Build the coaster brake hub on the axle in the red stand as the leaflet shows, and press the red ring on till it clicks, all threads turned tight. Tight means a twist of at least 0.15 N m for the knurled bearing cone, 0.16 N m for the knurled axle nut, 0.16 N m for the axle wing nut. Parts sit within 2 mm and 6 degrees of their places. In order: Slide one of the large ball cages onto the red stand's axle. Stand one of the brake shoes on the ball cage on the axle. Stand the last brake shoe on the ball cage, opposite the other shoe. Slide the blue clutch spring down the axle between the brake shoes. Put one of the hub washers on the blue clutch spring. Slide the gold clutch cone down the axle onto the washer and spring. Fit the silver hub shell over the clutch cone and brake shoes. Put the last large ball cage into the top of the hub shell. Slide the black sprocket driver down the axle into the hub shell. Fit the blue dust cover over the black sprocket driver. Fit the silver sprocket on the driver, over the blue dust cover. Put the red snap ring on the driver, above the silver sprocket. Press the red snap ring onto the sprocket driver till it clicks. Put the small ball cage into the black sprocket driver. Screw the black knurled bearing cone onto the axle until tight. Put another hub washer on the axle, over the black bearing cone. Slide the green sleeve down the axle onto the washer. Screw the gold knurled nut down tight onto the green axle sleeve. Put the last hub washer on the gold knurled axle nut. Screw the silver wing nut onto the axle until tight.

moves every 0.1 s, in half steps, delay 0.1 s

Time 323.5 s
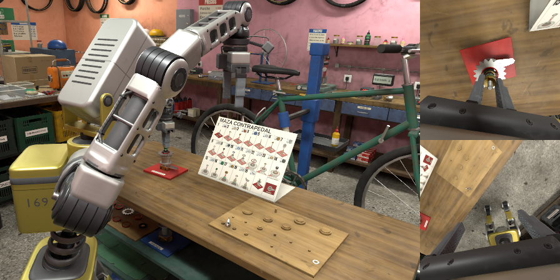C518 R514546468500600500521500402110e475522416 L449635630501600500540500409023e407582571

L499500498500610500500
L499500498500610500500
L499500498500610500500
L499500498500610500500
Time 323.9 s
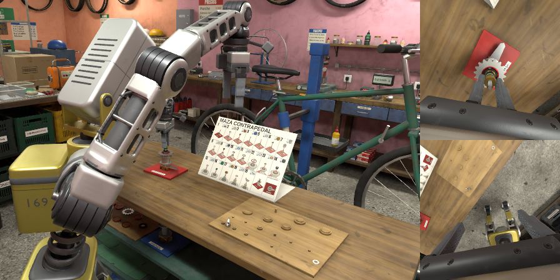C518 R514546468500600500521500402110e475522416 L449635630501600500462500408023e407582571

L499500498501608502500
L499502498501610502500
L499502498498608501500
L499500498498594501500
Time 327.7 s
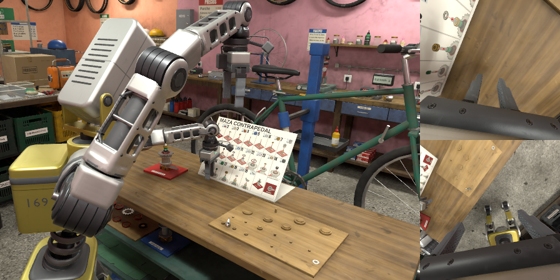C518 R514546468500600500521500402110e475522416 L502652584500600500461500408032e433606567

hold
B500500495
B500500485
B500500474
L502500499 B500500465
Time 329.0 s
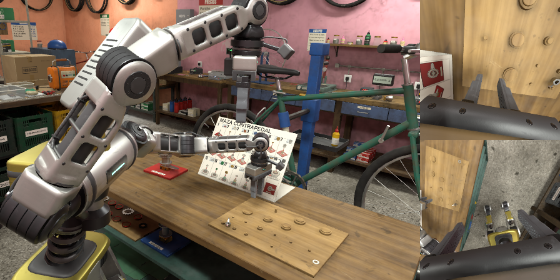C518 R517546428500600500482500402110e462522397 L551652539500600500428500431032e477606552

B500500421
B500500423
B500500426
B500500430
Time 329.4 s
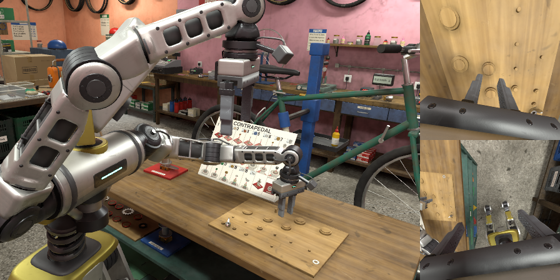C518 R511546405500600500459500409110e450522387 L571652504500600500414500450032e502606535

B500500436
B500500443
B500500451
B500500460
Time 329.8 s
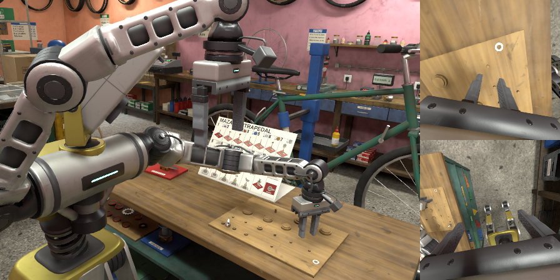C518 R503546388500600500443500418110e439522382 L580652474500600500406500467032e519606516

L500500502 B500500470
R502500502 B500500480
L500500502 B500500491
L500500502
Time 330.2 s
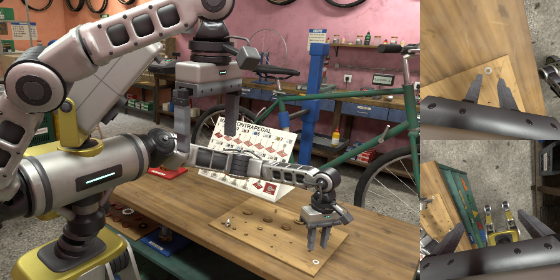C518 R498546381500600500436500423110e433522380 L582652461500600500403500475032e526606506

hold
hold
R500500500
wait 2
L502516500
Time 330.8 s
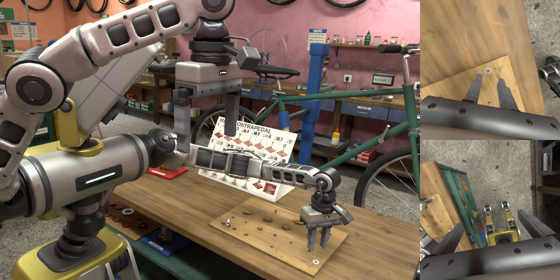C518 R498546381500600500436500423110e433522380 L582652461500600500403500475032e526606506

L504532502
L506538502
L506532502
L502518500
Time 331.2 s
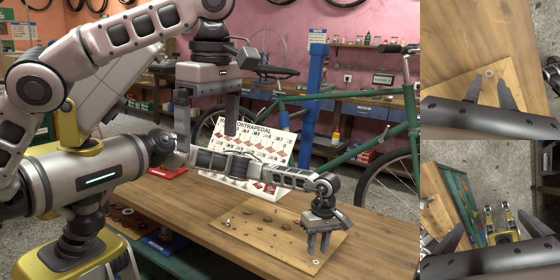C518 R499546381500600500436500423110e433522380 L583658462500600500403500475032e525608505

hold
hold
hold
L502516502
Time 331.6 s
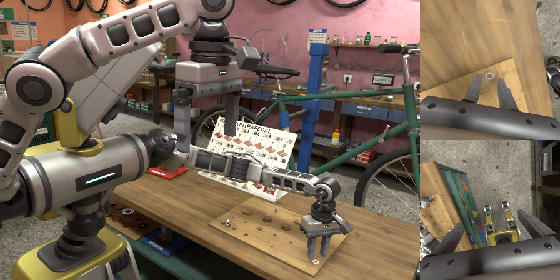C518 R498546381500600500436500423110e433522380 L583660462500600500403500475032e525609505

L502530502502500500500
L500528500
L500518500
hold
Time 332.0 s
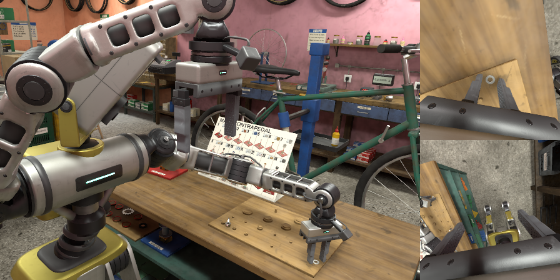C518 R499546381500600500436500423110e433522380 L583665462500600501403500475032e525610504

hold
L500502500500500500469
hold
hold
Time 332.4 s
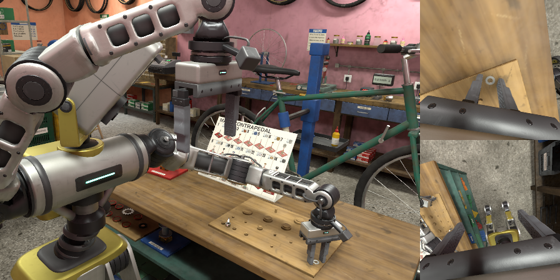C518 R498546381500600500436500423110e433522380 L583665462500600500403500475018e525610504

hold
hold
hold
L500478500
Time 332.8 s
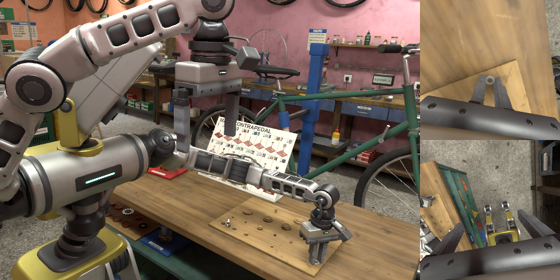C518 R498546381500600500436500423110e433522380 L583665462500600500403500475018e525610504

L500452500
L500422502
L500404506500498500500
L503398516500490500500
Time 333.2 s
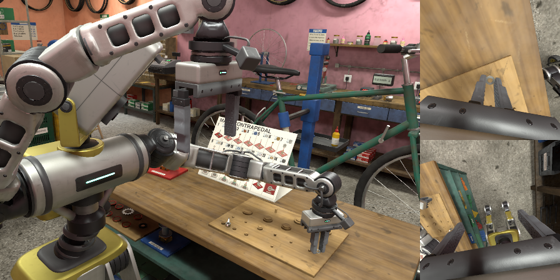C518 R498546381500600500436500423110e433522380 L583653462500600500403500475018e526607505

L504400528500482500500
L506408549500470500500
L509420569500460500500e496460528
L512440585500450500500e489462535
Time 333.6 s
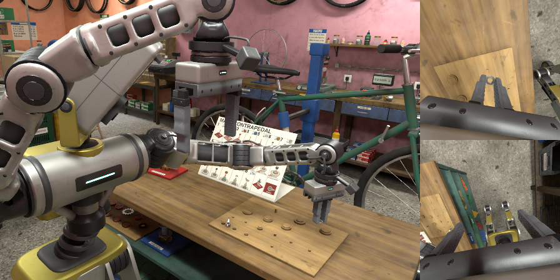C518 R498546381500600500436500423110e433522380 L584632470501600500409501458018e527599508

L513458593500444500500
L513476597500442500500
L513488599500442500500
L515494599500442500500
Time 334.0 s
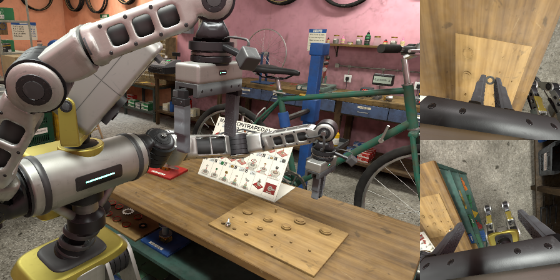C518 R498546381500600500436500423110e433522380 L587624494500600500439500421018e523591518

L515494597500442500500
L513494595502442500500
L511496589502446500500
L509498569500460498500
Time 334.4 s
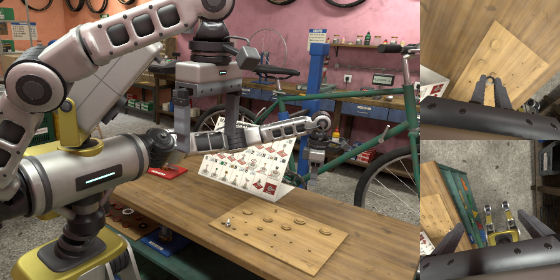C518 R498546381500600500436500423110e433522380 L590623512500600500473500404018e521589520

L506498549500472498500
L504498524502486500500
L502500506
hold
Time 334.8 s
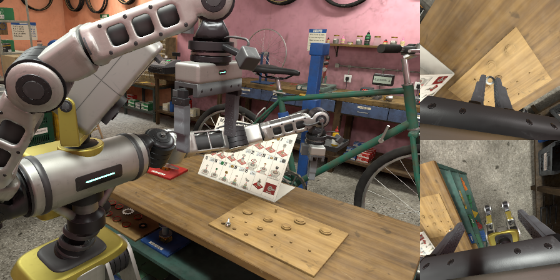C518 R498546381500600500436500423110e433522380 L591622521500600500490500400018e522588520

L500500500500500500500
hold
B500500501
B497500506
B493500516
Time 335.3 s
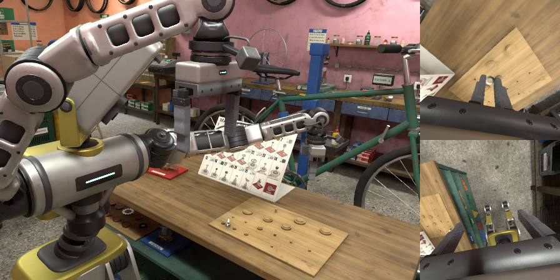C518 R499546381500600500436500423110e433522380 L591622521500600500491500400018e521588521

L498500502 B488500529
L498500504 B483499541
R500500504 L497500506 B478499551
B474499559
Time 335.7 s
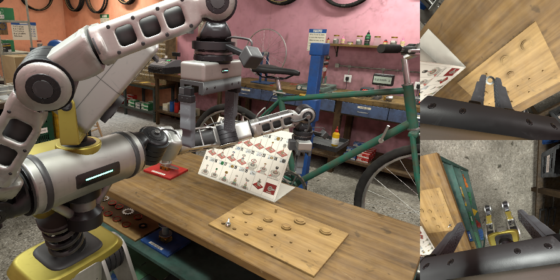C518 R499546391500600500442500418110e434522384 L580623538500600500498500400018e511588531

B472498566
B470498572
L498498499 B468498576
R500498500 B467498577
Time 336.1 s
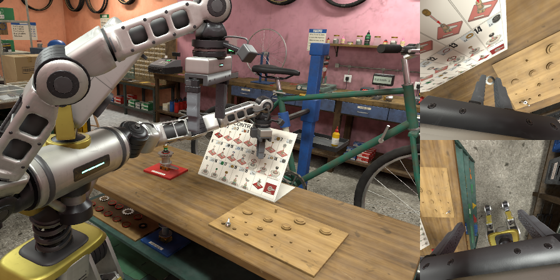C518 R497546419500600500462500407110e435522399 L542622580500600500521500402018e471587561

R499498502 B467497576
B468497574
B470498570
B473499564
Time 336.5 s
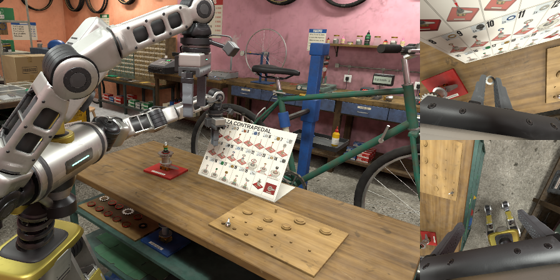C518 R489546442500600500482500402110e433522409 L501622609500600500540500408018e441587574

B477499557
B481499548
L503500497 B485499537
R503500497 L504500498 B489500525
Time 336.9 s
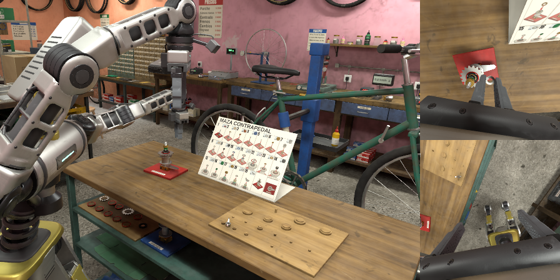C518 R479546461500600500499500400110e430522419 L461622628500600500556500417018e408587583

B494500513
R503502497 L504500499
hold
hold
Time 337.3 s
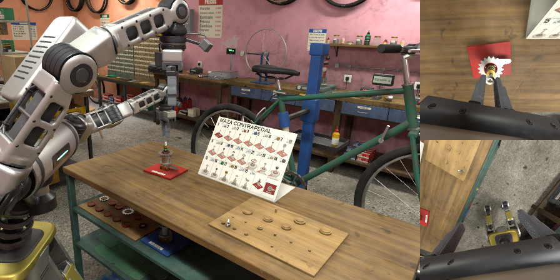C518 R475546466500600500504500400110e428522421 L450622631500600500560500420018e399588584

hold
hold
hold
hold
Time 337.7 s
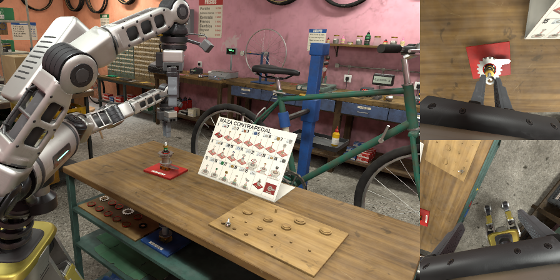C518 R476546466500600500504500400110e428522420 L450622631500600500560500420018e400588584

L496512498
L493522496
L493526496
L494524494
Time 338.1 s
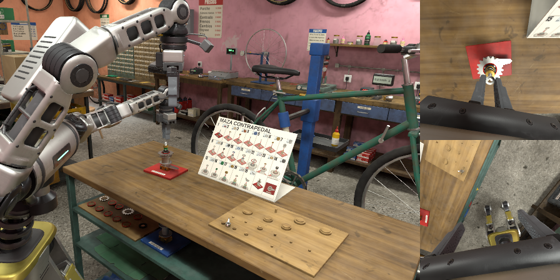C518 R476546466500600500504500400110e428522420 L449625631500600500560500420018e397588584

L497520497500498500500
L499516499
L500518500
L500518500
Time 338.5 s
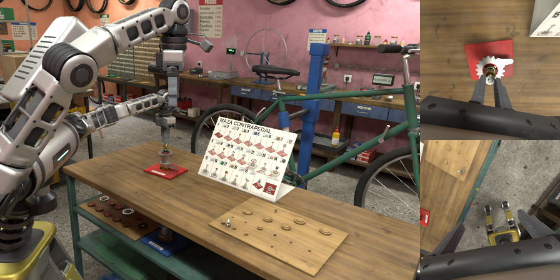C518 R476546466500600500504500400110e428522420 L449630630500600500560500420018e394587585

L500516500
L500512500500500500514
L500508500
hold
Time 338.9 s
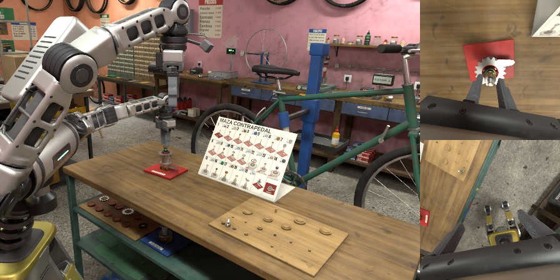C518 R476546466500600500504500400110e428522420 L449633630500600500560500420032e394588585

hold
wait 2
L503478494499498499500
L509458486499496499500
L524460458500488500500
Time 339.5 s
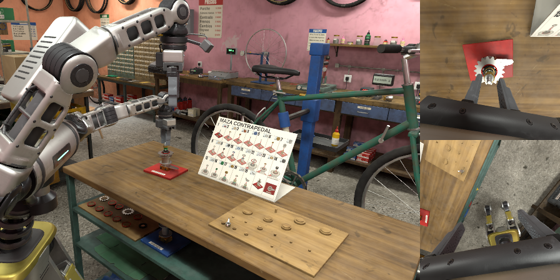C518 R476546466500600500504500400110e428522421 L450629629500600500561500421032e394587585

L541476430500480500500
L549496415500474500500
L552512409500472500500
L553520408499472501500
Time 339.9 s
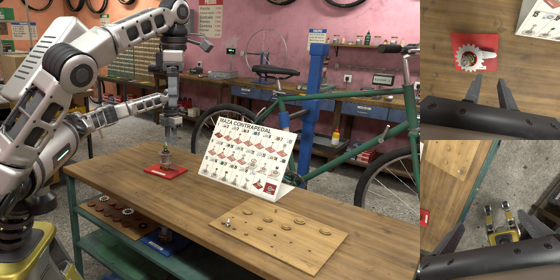C518 R476546466500600500504500400110e428522421 L458626614500600500573500431032e394587585

L555520409497472500500
L555518409499472499500
L553518408500472500500
L553518408500472500500
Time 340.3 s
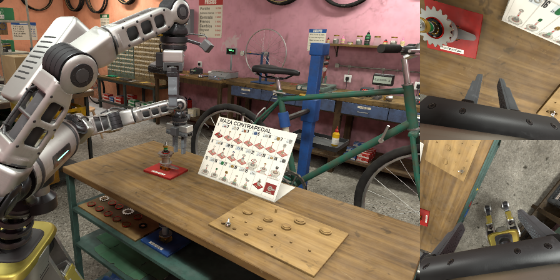C518 R476546466500600500504500400110e428522421 L470630594500600500585500448032e400593583

L555520409500470500500e550526480
L555520409499470499500e553522477
L555518409499472499500e554514476
L555518409500472500500e559510472
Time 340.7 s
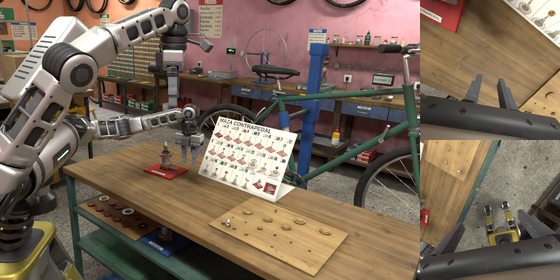C518 R476546466500600500504500400110e428522420 L482635574500600500595500467032e411599579

L553518408500472500500e559506469
L553518408497472500500e559510463
L553518411499472499500e561514456
L553520411500472500500e561506454
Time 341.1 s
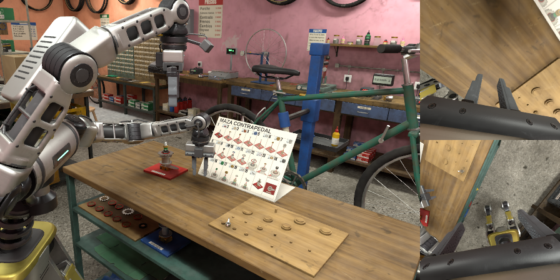C518 R476546466500600500504500400110e428522420 L494638554500600500599500488032e424601572

L553520408500472500500e562500449
L553518408500472500500e560508441
L552518409500472500500
L553522411499474499500
